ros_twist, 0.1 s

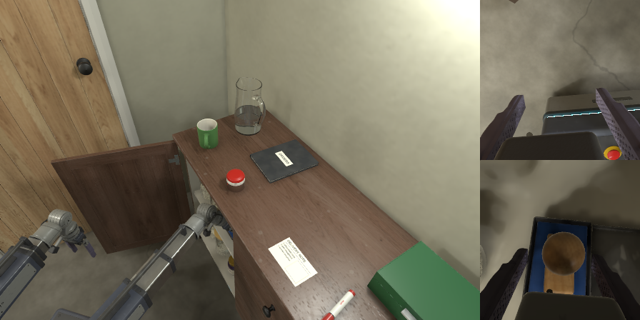R 724 -440 479, 41 -41 -81, -71 -71 0, 72. L 460 169 435, 0 0 -100, 0 -100 0, 80. Camera 18 -635 1567, 70 19 -69, 26 -97 0

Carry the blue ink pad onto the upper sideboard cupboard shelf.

right_twist: {linear: {x: 0.001, y: -0.001, z: -0.013}, angular: {x: 0.00, y: 0.00, z: 0.00}}
right_gripper: {position: 0.062}
left_twist: {linear: {x: -0.001, y: 0.004, z: -0.012}, angular: {x: 0.00, y: 0.00, z: 0.00}}
left_gripper: {position: 0.080}
